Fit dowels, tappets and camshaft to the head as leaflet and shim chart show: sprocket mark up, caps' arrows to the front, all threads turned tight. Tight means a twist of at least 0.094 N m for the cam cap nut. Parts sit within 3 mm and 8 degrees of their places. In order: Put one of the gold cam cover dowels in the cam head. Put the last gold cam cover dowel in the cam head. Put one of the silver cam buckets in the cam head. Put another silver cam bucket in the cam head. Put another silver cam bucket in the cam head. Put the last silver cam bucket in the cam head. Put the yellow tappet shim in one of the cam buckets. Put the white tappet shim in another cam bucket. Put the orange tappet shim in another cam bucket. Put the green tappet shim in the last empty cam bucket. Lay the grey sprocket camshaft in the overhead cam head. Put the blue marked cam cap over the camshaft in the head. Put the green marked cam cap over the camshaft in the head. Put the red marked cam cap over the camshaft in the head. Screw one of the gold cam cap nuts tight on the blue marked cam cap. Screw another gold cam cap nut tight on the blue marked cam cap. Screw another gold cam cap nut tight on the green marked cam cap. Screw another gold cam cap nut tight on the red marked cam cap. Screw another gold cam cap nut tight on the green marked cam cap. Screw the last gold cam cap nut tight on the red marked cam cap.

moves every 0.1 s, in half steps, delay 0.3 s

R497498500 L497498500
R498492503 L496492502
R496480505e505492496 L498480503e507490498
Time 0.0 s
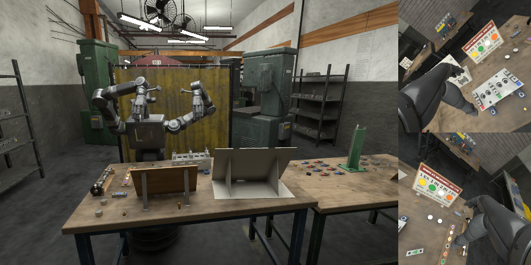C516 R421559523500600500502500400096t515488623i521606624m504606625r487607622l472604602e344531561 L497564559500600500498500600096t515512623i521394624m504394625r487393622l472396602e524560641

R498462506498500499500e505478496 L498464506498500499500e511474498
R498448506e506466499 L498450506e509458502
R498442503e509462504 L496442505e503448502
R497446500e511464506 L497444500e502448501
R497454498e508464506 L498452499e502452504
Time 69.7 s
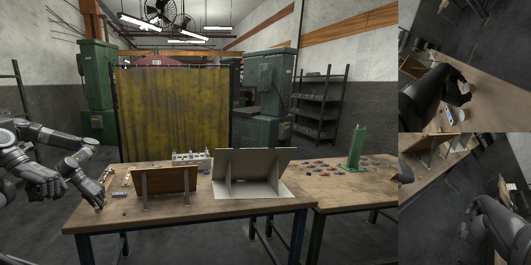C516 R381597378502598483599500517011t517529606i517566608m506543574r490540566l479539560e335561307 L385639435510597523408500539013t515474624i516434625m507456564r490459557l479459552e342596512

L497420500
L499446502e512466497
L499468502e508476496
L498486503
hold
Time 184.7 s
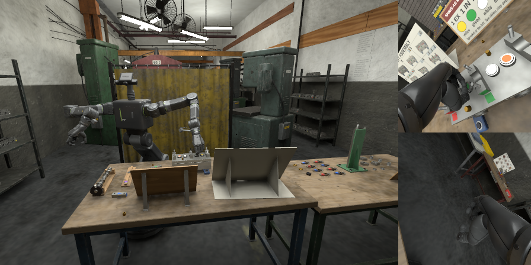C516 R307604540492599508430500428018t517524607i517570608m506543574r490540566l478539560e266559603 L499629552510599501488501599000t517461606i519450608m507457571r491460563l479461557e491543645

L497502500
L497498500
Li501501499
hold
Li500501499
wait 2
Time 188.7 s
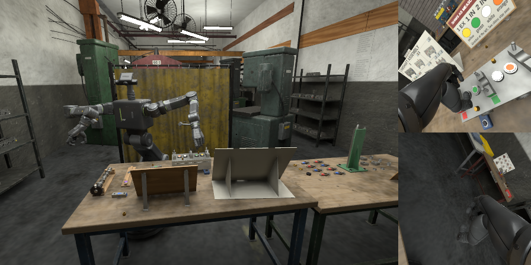C516 R308604540492599508430500428018t517524607i517570608m506543574r490540566l478539560e266559603 L499614552510599501488501599017t517476606i517431607m507457574r490460566l479461560e490539649

L498490499
hold
hold
hold
hold
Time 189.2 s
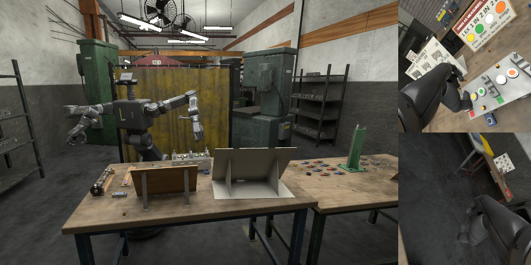C516 R307604540492599508430500428018t517524607i517570608m506543574r490540566l478539560e266559603 L499607552510599501488501599017t517476606i517431607m507457574r490460566l479461560e489537651

hold
hold
L499500502
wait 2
L497496500
hold
Lt500501501i499499502
Lt501506509i498492511
Lt502518517i498478517
Lt499526516i499472513
Lt498529507i501478505
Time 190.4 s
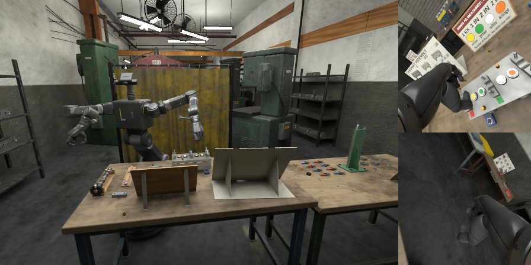C516 R307604540492599508430500428018t517524607i517570608m506543574r490540566l478539560e266559603 L499607552510599501488501599017t517476606i517430608m507457574r490460566l479461560e489537651

Lt498518500
Lt498509498i500494499
Lt499503499
hold
L494492501500502500500t500494501i500505501
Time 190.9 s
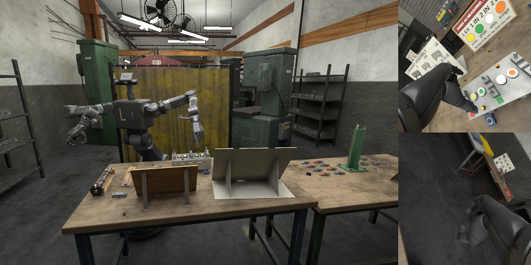C516 R307604540492599508430500428018t517524607i517570608m506543574r490540566l478539560e266559603 L499607552510599501488501599068t516510624i515397625m507457574r490460566l479461560e489537651

L487482498500504500500t500489501i500511501
L467478488501510498500t500487501i500512501
L435478476501520498500t500487500i500508499
L408484466501530498500t500488500i500509499
L389488458498536499500t500487500i500510500e511524458
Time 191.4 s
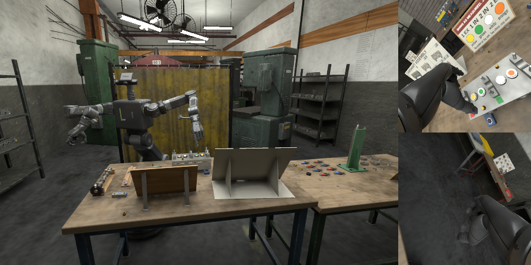C516 R308604540492599508430500428018t517524607i517570608m506543574r490540566l478539560e266559603 L497605551510599501490501599057t515503624i515405626m507457574r490460566l479461560e489537651

L381494455500538500500t500487500i500512500
L378496456500538500500t500499500i500504500
L378500456500538500500t500497500i500505500m500500499r500500499l500500499
L377500454498538499500t500501500i500502500m499500500r501500500l501500500
L378502456498538499500t500497500i500505500r500500501l501500500
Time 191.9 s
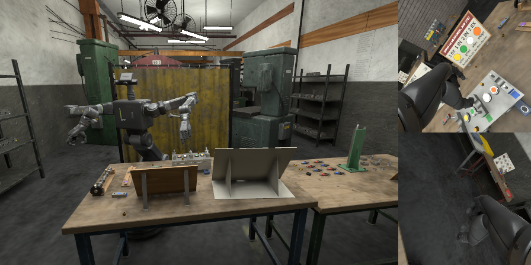C516 R307604540492599508430500428018t517524607i517570608m506543574r490540566l478539560e266559603 L472602542511599498518500598030t515484624i515421626m507457574r490460566l479461560e491542639

L380504457500538500500t500496500l500500501
L381506455500538500500t500499500i500501500r499500500
L381506455500538500500t500495499i500505499m500500499r500500498l500500499
L380508457498538499500t500498500i500501500m501500500r500500499l500500499
L380510457498538499500t500497500i500503500
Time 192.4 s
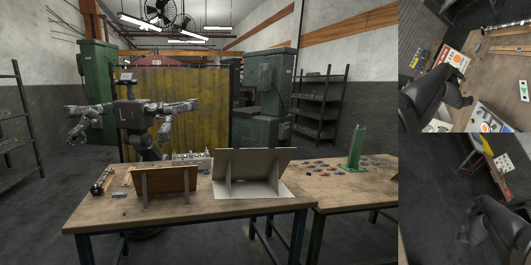C516 R307604540492599508430500428018t517524607i517570608m506543574r490540566l478539560e266559603 L441603530511599494550500587026t515482625i515426625m506457574r490460567l479461560e490556616

L381514458497536500500t500494499i500506499m500500498r500499498l500500498e439566401
L381516458497536500500t499500500i500499500m500500501r500500501l500500501e431556408
L383518459498538499500m500500501r500500501e422548411
L383522459498538499500t500503501e414544418
L381526458499538502500e408538423
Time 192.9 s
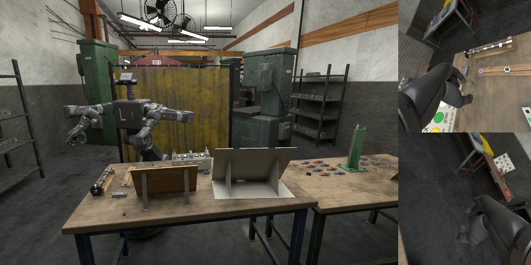C516 R307605540492599508430500428018t517524607i517570608m506543574r490540566l478539560e266558603 L411607518508599490576500565018t515477624i515431625m506457573r490460564l478461558e476575590

L384532458499536502500
L387540460497536500500
L392550461497534500500
L405562466497530500500
L424574475497524500500
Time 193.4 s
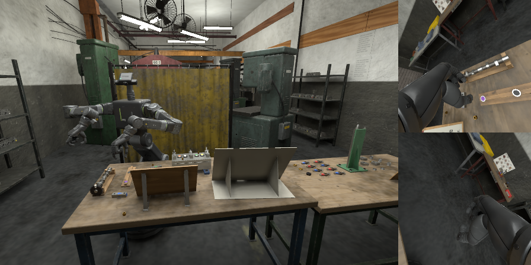C516 R307605540492599508430500428018t517524607i517570608m506543574r490540566l478539560e266559603 L380615507505599488593500536023t515480625i515427625m507457574r490460566l478461560e452584570

L452572484498516499500
L478558493
L496534499
hold
L500500503
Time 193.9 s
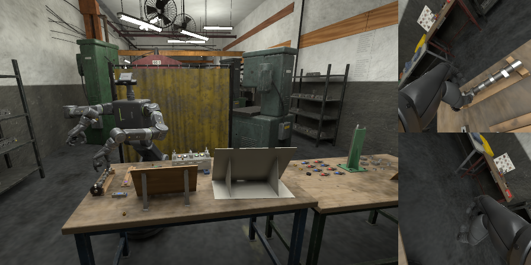C516 R307605540493599508430500428018t517524607i517570608m506543574r490540566l478539560e266559603 L361631499503599487599499515023t515480625i515427625m507457574r490460566l478461560e433591565

hold
hold
hold
hold
hold
L502496504
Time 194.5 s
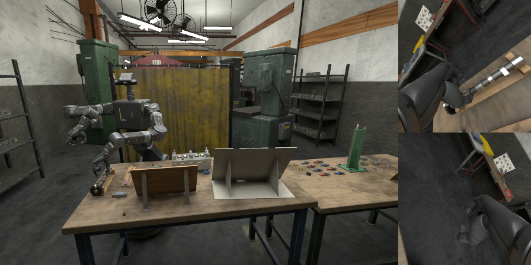C516 R307605540492599508430500428018t517524607i517570608m506543574r490540566l478539560e266559603 L361635499502599486599500515023t515480625i515427625m507457574r490460566l478461560e433592565

hold
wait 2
L498508503
L498520503499500502500
L499530502
L500532500
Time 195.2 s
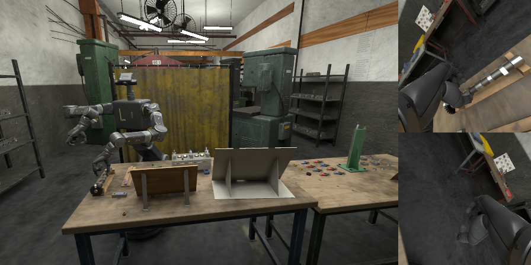C516 R307605540492599508430500428018t517524607i517570608m506543574r490540566l478539560e266559603 L361635499502599486599500515023t515480625i515427625m507457574r490460566l478461560e434593565

L500528503
L499518504
L498506503
hold
L499498502
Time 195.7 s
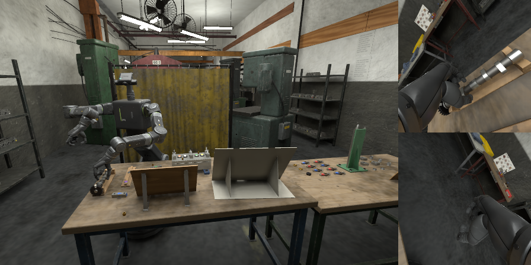C516 R307605540492599508430500428018t517524607i517570608m506543574r490540566l478539560e266559603 L361642499502599486599500515023t515480625i515427625m507457574r490460566l478461560e433596567

Lt500495500i500502500
Lt500493500i500504500
Li500504500
Lt500494500i500505500
Lt500495500i500505500
Lt500495500i500505500
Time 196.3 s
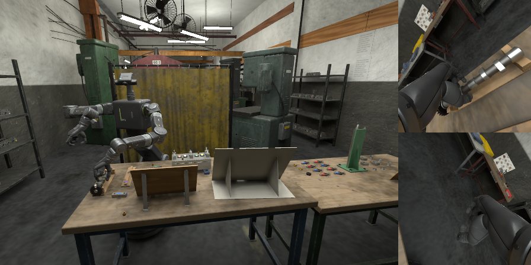C516 R307605540492599508430500428018t517524607i517570608m506543574r490540566l478539560e266559603 L361643499502599486599500515016t515474625i515429625m507457574r490460566l478461560e433596567

Lt500500499i500505500
Li500505500
Li500505500
Lt500499500i500501500
Lt501487497i502511496m500500498r500500499l501500498
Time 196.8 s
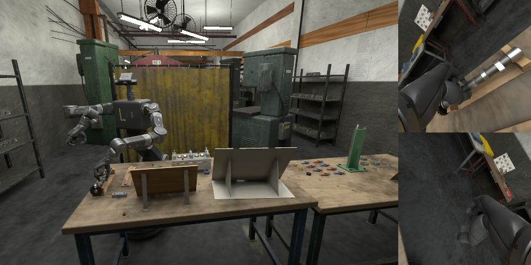C516 R307605540492599508430500428018t517524607i517570608m506543574r490540566l478539560e266559603 L361643499502599486599500515009t515471625i516437626m507457574r490460566l478461560e433596567

Lt502475492i504522491m500500497r500500497
Lt503468487i505529486m500500497l501500497
Lm500500497r500500497
Lt503469487i505530486m500500497r500500497l501500497
Li505530485m500500497r500500497
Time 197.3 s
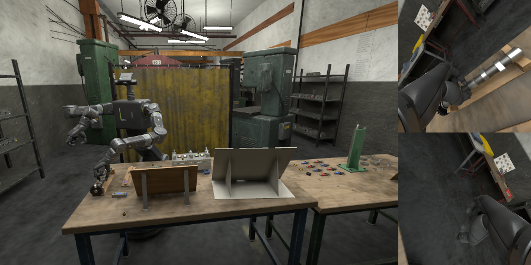C516 R307605540492599508430500428018t517524607i517570608m506543574r490540566l478539560e266559603 L361643499502599486599500515005t515469624i517440625m507457572r490460564l479461558e433596567

Lm500500497r500500497l500500498
Lm500500497r500500497l500500498
L499492502
L499484502m500500497r500499498l500499498
L499468502
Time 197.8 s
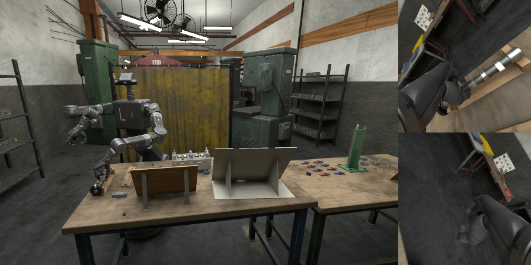C516 R307605540492599508430500428018t517524607i517570608m506543574r490540566l478539560e266559603 L361643499502599486599500515005t515469624i516440625m507457567r490460560l479461554e433596567

L499444502e506472492
L505420506497498500500t504469486m500499498r499499499l500499499
L518402513497494500500
L536408519500488500500
L553416523500482500500r500498499l500499499
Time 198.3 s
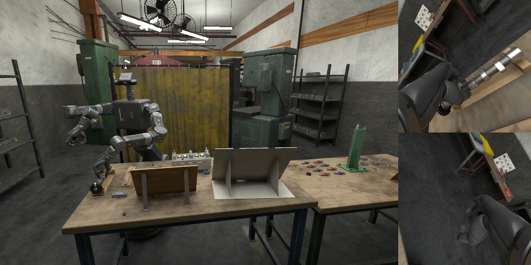C516 R307604539492599508430500428018t517524607i517570608m506543574r490540566l478539560e266558603 L361635499502599486599500516005t515469624i516440625m507456564r490459557l479459552e435592566

L564434528500478500500
L569444532500476500500
L570452533500476500500
L573456533500476500500
L573462533500476500500
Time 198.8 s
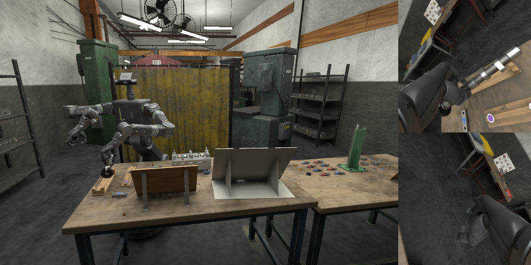C516 R308605540492599508430500428018t517524607i517570608m506543574r490540566l478539560e266558603 L375619505504599486595500531006t516468624i516440625m507455563r490457556l478458551e451586570

L576466532501474498500
L576468532501474498500
L575470534502474501500
L576472535500474500500
L576474535500474500500
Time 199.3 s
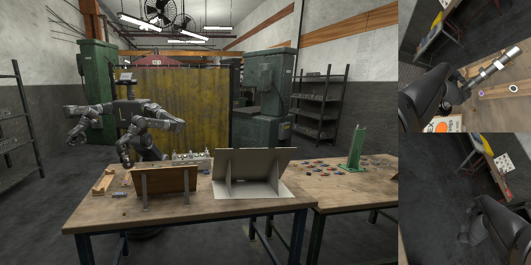C516 R307605540492599508430500428018t517524607i517570608m506543574r490540566l478539560e266558603 L395611513508599488586500552006t516468624i516440625m507455563r490457556l478458551e468580581

L578476533501474498500
L578476533501474498500
L578478533501474498500
L575478534500474500500
L575482534500474500500
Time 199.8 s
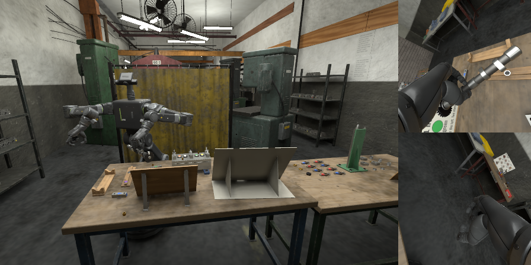C516 R307605540492599508430500428018t517524607i517570608m506543574r490540566l478539560e266558603 L413608520510599490573500568006t516468624i516440625m507455563r490457556l478458551e479573594

L576482535500474500500
L578482533500474500500
L578484533501474498500e517452568
L578486533501474498500e512460567
L576484535500474500500e506458565
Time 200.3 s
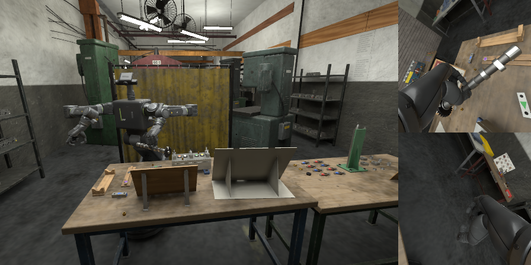C516 R308605540492599508430500428018t517524607i517570608m506543574r490540566l478539560e266558603 L436605529511599492553500585006t516468624i516440625m507455563r490457556l478458551e490556615

L576486535500474500500
L578486533501474498500
L578488533501474498500
L578488533498472499500t502469487
L578490533498472499500
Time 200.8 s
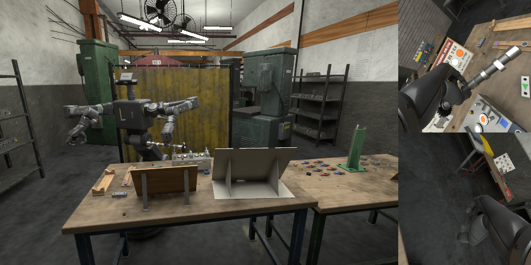C516 R308604540492599508430500428018t517524607i517570608m506543574r490540566l478539560e266559603 L456604537513599496532500595006t516468624i516440625m507455563r490457556l478458551e492546631

L578490533501474498500
L578492533501474498500
L575492534500474500500
L573496533500474500500
L570498530500476497500
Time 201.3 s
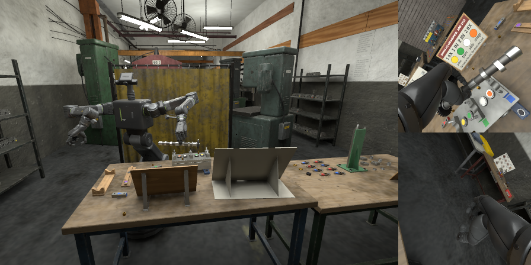C516 R308605540492599508430500428018t517524607i517570608m506543574r490540566l478539560e266559603 L475604544514599499511499599006t516469624i516440625m507455563r490457556l478458551e490539642

L555502524500480497500
L538510519500486500500
L520524510500492500500
L508538506
L499540502
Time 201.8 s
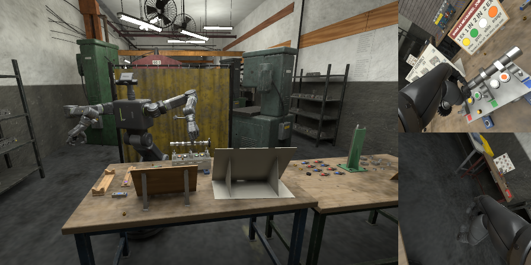C516 R308604540492599508430500428018t517524607i517570608m506543574r490540566l478539560e265559603 L493607551514599502490500599006t515468624i516440625m507455563r490457556l478458551e489536650

L496528502
L494510501
hold
hold
L498490503
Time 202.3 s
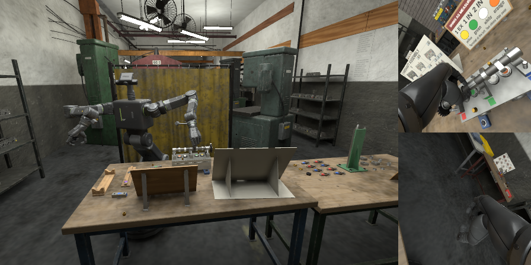C516 R308605540492599508430500428018t517524607i517570608m506543574r490540566l478539560e265559603 L495617551514599502488499599006t515468624i516440625m507455563r490457556l478458551e489537647

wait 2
L497492500
L496494502500502500500
L496498502
L496500502
L496502502
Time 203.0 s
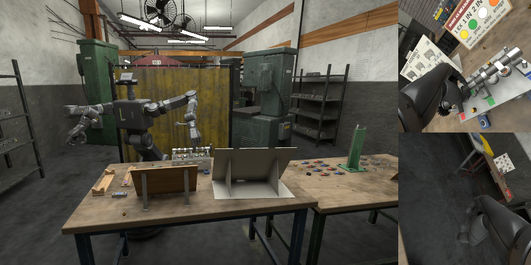C516 R308604540492599508430500428018t517524607i517570608m506543574r490540566l478539560e265559603 L495617551514599502488500599006t515468624i516440625m507455563r490457556l478458551e489538647

L496500502
L496500502e504512498
L497500500e504512498
L497502500e502508497
L496502502e500504493
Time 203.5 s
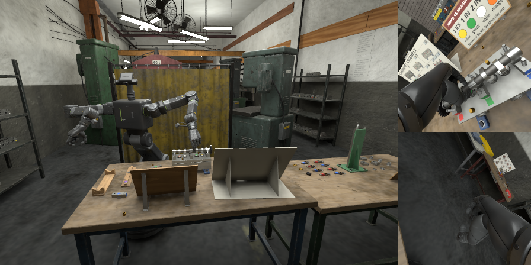C516 R308604540492599508430500428018t517524607i517570608m506543574r490540566l478539560e265558603 L495620552514599502489499599006t515468624i516440625m507455563r490457556l478458551e490539646

L496500502
L496498502
L498498503
L498496503
L496496502
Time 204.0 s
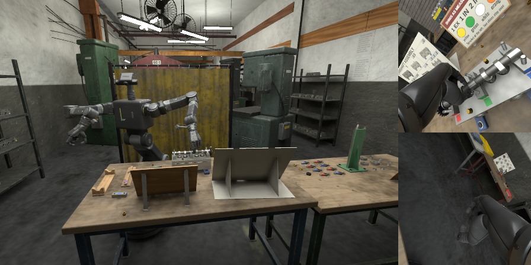C516 R308604540492599508430500428018t517524607i517570608m506543574r490540566l478539560e265559603 L495622551514599502489499599006t515468624i516440625m507455563r490457556l478458551e490540645

L497496500
L496500502
hold
hold
L497500500
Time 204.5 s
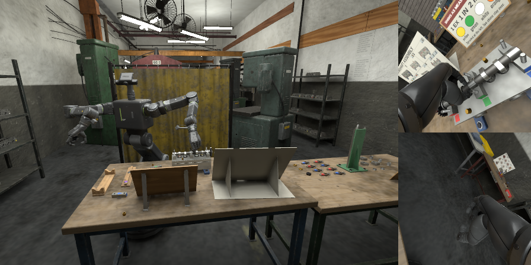C516 R307604540492599508430500428018t517524607i517570608m506543574r490540566l478539560e265559603 L495624552514599502489500599006t515469624i516440625m507455563r490457556l478458551e491541645

L497502500
L497504500
hold
L497504500
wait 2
L497510500t501484495i503516495
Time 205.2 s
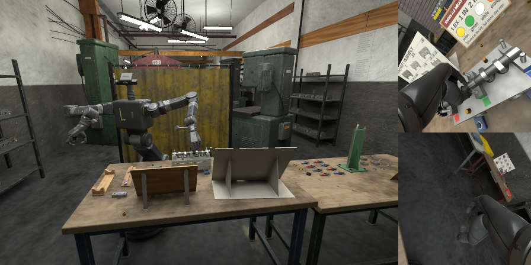C516 R307604540492599508430500428018t517524607i517570608m506543574r490540566l478539560e266559603 L495624552514599502489500599006t515468624i516440625m507455563r490457556l478458551e491541645

Lt500501500i500501500
L497508500i500499500
L497504500t500501500i499499500
L499486502t501501500i500498500
L494466501500502500500t500500499i500499500
L480448490500508497500t500505500i500494500m500500502r500501502l500501501
L460440473499516494500t500511500i500489500m500501505r500503503l500502504
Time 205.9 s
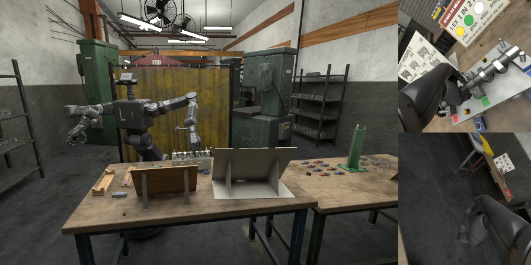C516 R308604540492599508430500428018t517524607i517570608m506543574r490540566l478539560e266559603 L494625551514599502489499599009t515471624i515438625m507455563r490457556l478458551e491541645

L436444452500528493500t500515500i500484500m499501508r500502506l501503504
L419456439500536490500t500516500i500482500m499501507r500501504l501501505
L406470432498542489500t500516500i500482500m500500506r500500503
L405478431497542488500t500517500i500483500r500500502l500500503
L405484431497542488500t500513500i500488500r500500502
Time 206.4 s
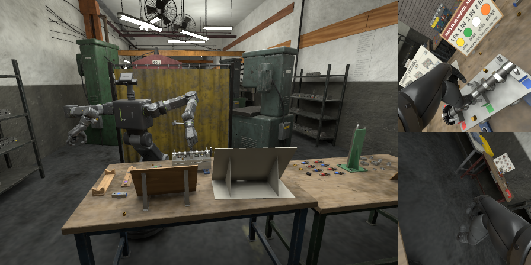C516 R307604540492599508430500428018t517524607i517570608m506543574r490540566l478539560e266559603 L485612545518598500504500600029t515484624i515423626m506457569r490460561l478461555e491540641

L405488431496544489500m500500501r500500502l500500502
L405494431496544489500r500500502
L405498431493544490500r500500502l501500501
L405500431493542490500
L405502431492542491500
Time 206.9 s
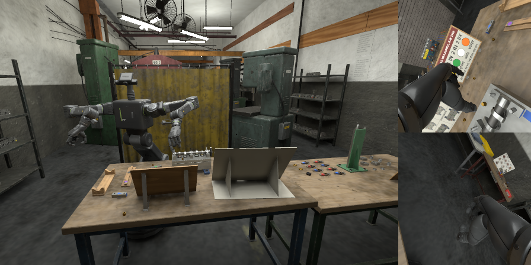C516 R307604540492599508430500428018t517524607i517570608m506543574r490540566l478539560e266559603 L464608528526596490537500593060t515504624i515402626m507457574r490460564l478461558e492549626

L406506432492542491500
L407512435490542493500
L407516435489544492500e451552423
L409518434489542492500
L411522435488542493500
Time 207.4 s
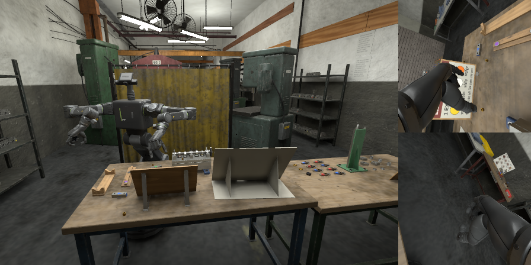C516 R307605540492599508430500428018t517524607i517570608m506543574r490540566l478539560e266559603 L437610507527592473572499569060t515505624i515402626m506457574r490460566l479461559e483571599

L411530435488542496500
L414538435488542496500
L413546437488540496500
L419560441488538496500
L425572446488536499500
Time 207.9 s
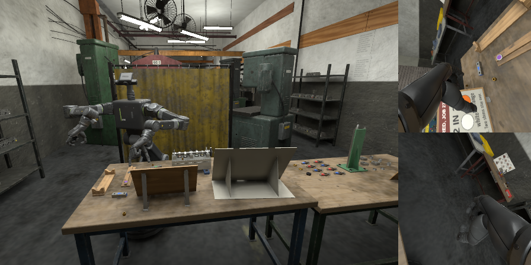C516 R307605540492599508430500428018t517524607i517570608m506543574r490540566l478539560e266558603 L414616489518588456593500537060t515505624i515402626m506457574r490460566l479461559e466582581

L444584458490528500500
L462586471493518500500
L481572488496510499500
L494546498
L500520503
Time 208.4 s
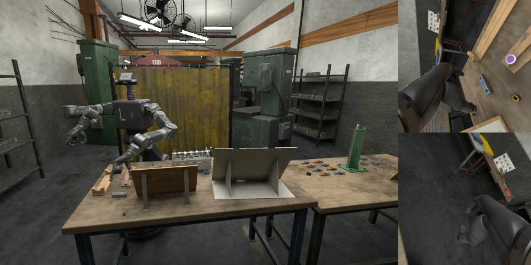C516 R307605540492599508430500428018t517524607i517570608m506543574r490540566l478539560e266558603 L395635474505584445600500508060t515505624i515402626m506457574r490460566l479461559e446593571

hold
hold
L498498503
hold
hold
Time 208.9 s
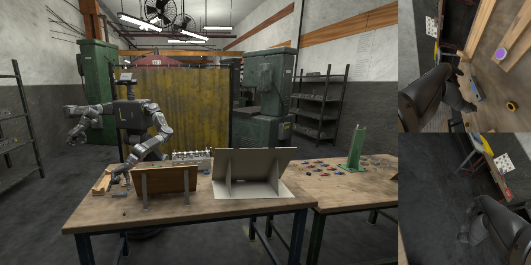C516 R307604540492599508430500428018t517524607i517570608m506543574r490540566l478539560e266558603 L394643473503583444600500505060t515505624i515402626m506457574r490460566l479461559e443596570

L499504504
L501512506
L501520506
L500524503
L499522502
L499514502
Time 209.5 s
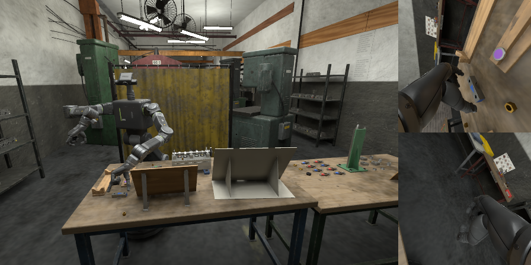C516 R307605540492599508430500428018t517524607i517570608m506543574r490540566l478539560e266558603 L394646473503583444600500505060t515505624i515402626m506457574r490460566l479461559e443597571

hold
hold
hold
Lt500495500i500504500
hold
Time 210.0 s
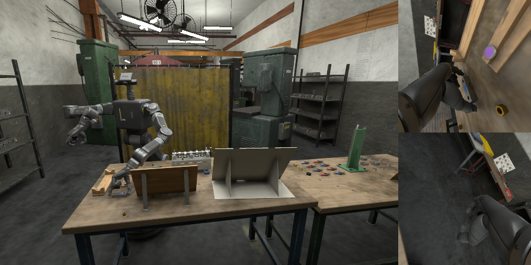C516 R307605540492599508430500428018t517524607i517570608m506543574r490540566l478539560e266558603 L394650473503583444600500505060t515505624i515402626m506457574r490460566l479461559e442598571

Lt500495500
Lt500495500i500503500
Lt500495500
Lt500495500i500503500
Lt500495500i500503500
Lt500499500i500499500
Lt500493500i500505500m500500499r500500499l500500499
